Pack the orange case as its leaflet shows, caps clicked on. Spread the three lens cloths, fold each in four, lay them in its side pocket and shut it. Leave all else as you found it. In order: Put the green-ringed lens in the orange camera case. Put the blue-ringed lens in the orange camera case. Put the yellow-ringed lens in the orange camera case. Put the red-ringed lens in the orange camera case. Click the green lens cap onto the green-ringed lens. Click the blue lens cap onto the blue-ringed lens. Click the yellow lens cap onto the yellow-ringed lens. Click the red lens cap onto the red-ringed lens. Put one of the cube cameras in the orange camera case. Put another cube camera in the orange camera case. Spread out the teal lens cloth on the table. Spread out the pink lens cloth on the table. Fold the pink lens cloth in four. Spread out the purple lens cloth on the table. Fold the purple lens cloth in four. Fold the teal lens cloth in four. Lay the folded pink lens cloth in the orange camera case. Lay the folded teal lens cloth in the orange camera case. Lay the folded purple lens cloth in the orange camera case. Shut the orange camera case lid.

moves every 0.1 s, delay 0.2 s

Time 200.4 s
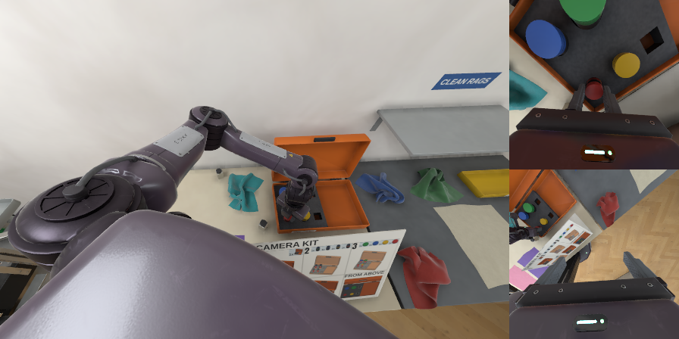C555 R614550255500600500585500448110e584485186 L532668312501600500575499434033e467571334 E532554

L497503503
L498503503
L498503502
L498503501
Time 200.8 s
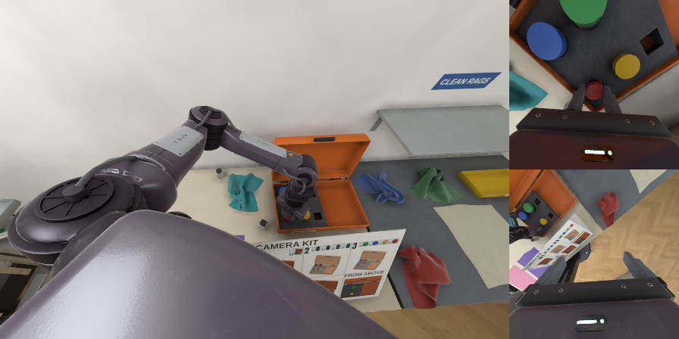C555 R614550256500600500585500448110e584485186 L533668313501600500575499434033e467571334 E532554

hold
L499500500
L499501500
L499502500
L499503500
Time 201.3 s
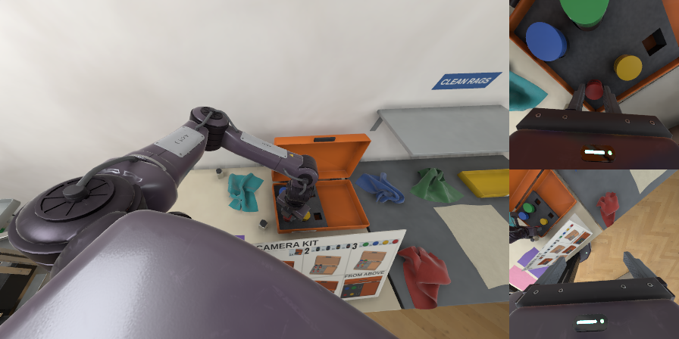C555 R614550255500600500585500448110e584485185 L533669313500600500575500434033e468572334 E532554

L499504500
L499505501500500500500
L498506501499500500500
L498506500
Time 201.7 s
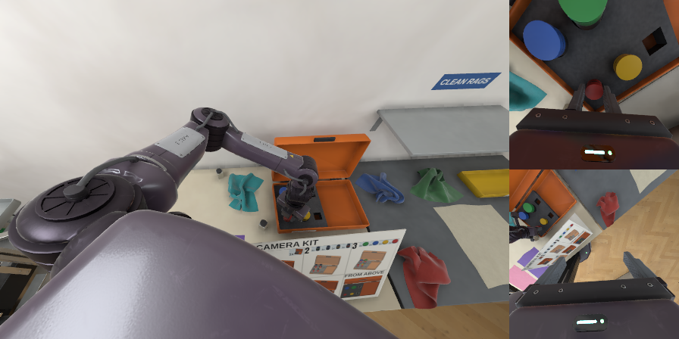C555 R614550256500600500585500448110e584485186 L533670313500600500575500434033e468572334 E532554

L498507500
L498509499
L497509499499500500500
L497509499
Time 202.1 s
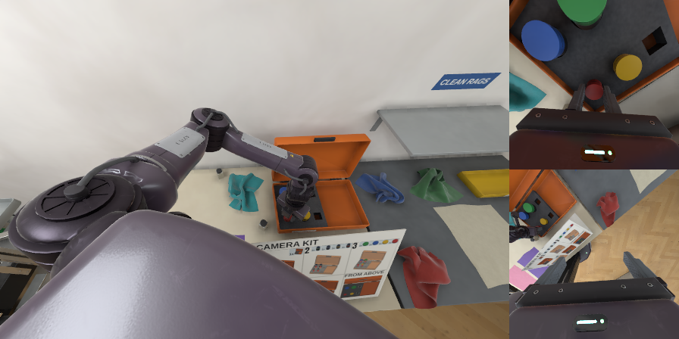C555 R615550256500600500585500448110e584485186 L533670313500600499575499434033e468572334 E532554

L497510499499500501500
hold
L499500500500500499500
hold
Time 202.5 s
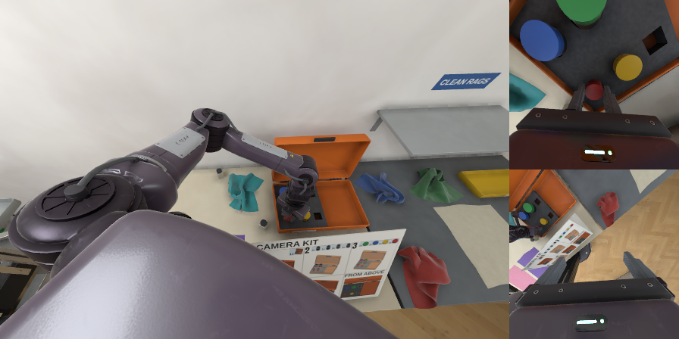C554 R615550256500600500585500448110e585485186 L533670313499600498575499434033e469573334 E532554

L499500500500500500500
hold
hold
L499499499
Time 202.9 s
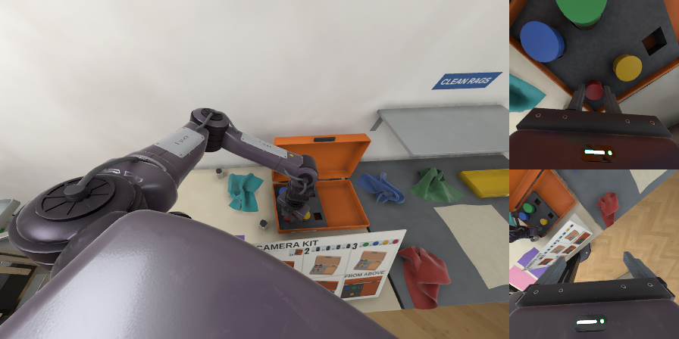C555 R614550255500600500585500448110e584485185 L533670312500600498575499434033e468572333 E532554

L499497499
L499496500
L499496500
hold
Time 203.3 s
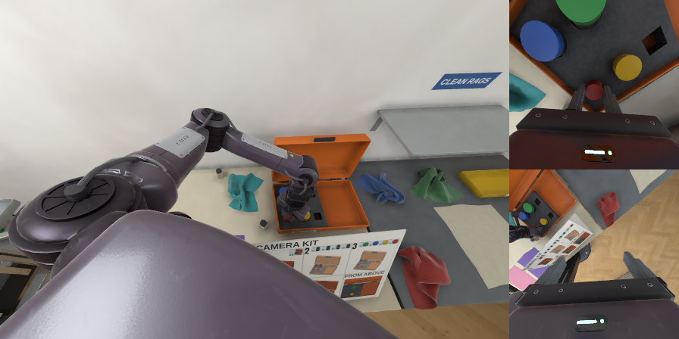C555 R614550255500600500585500448110e584485185 L533669312500600498575499434033e468572334 E532554

hold
hold
L499501500
L499503500
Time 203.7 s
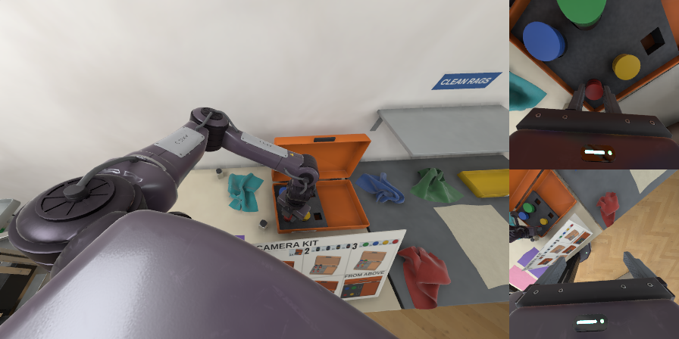C555 R614550255500600500585500448110e584485185 L533669312500600498575499434033e468572334 E532554

hold
L498500499500500500513
hold
L499500500
hold
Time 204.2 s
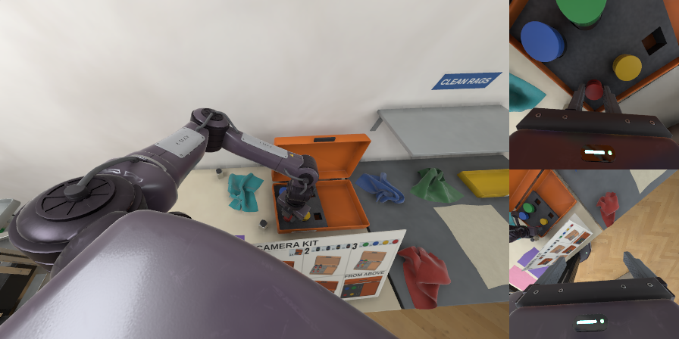C555 R614550255500600500585500448110e584485185 L533670312500600498575499434033e468572334 E532554

hold
hold
hold
L498497499
L498493499
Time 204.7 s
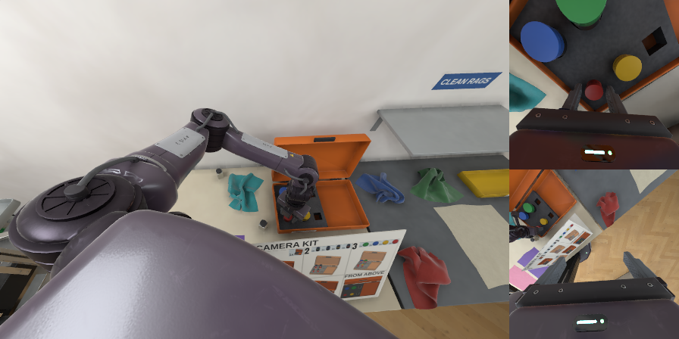C555 R614550255500600500585500448110e584485185 L533670312500600498575499434046e468572333 E532554

L499487500
L499483500
L499481500
L499481499
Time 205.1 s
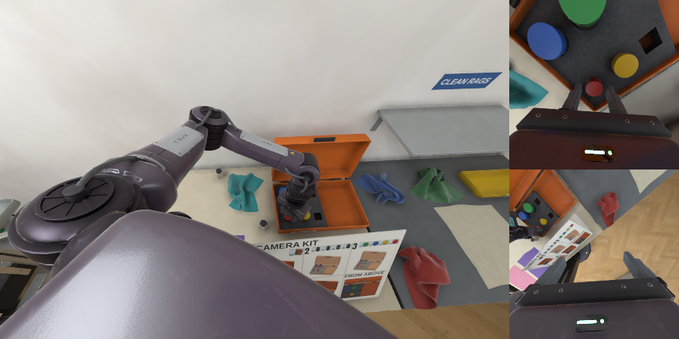C555 R614550255500600500585500448110e584485185 L533665312500600498575499434046e467570334 E532554

L499486500e501489503
L499491500e501489503
Le502494501
hold
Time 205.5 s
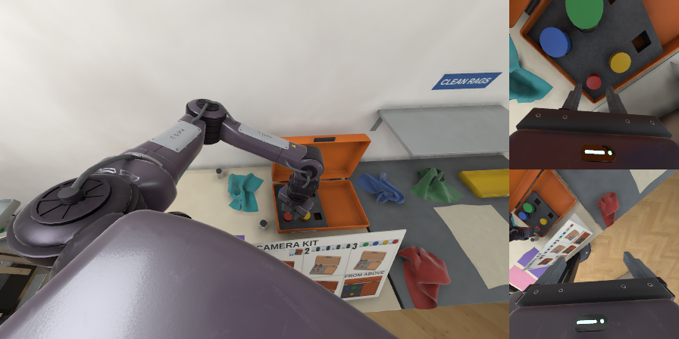C555 R614550255500600500585500448110e584485185 L533659312500600498575499434046e467566336 E532554

hold
hold
L495499499500499500503
L491498498
L484498497501498499500
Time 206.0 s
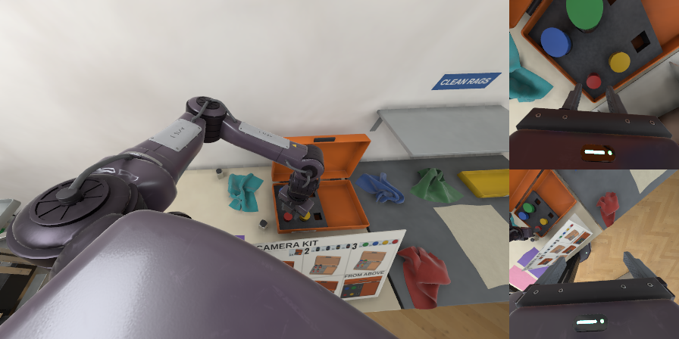C555 R614550255500600500585500448110e584485185 L533659312500600498575499434046e467566336 E532554

L478498496502497499500
L473500494502496500500
L471501492501495500500
L471503491500495500500
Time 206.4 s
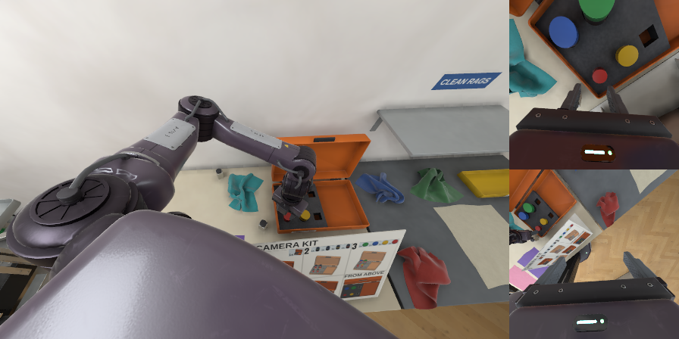C555 R614550255500600500585500448110e584485185 L525658311500600500577499437049e459566337 E532554

L472504491500495500500
L473505491500496500500
L477505492500496500500
L484503494500497500500e489499500
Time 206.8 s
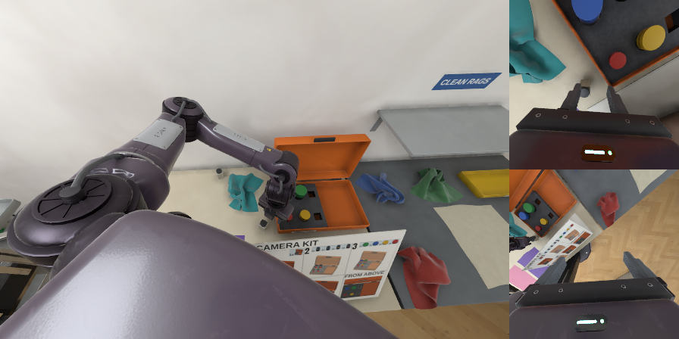C555 R614550255500600500585500448110e584485185 L513660307500600500582500443049e449567337 E532554

L490501496
L495500498500499500500
hold
hold
